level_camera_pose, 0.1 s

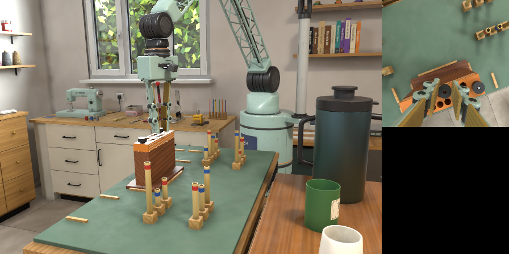R -114 232 1152, 0 100 -1, -76 -1 -65, 28. Base. Camera 453, -1 20 98, 100 3 0
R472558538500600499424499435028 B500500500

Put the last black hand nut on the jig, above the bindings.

R473557546501600500451500413018
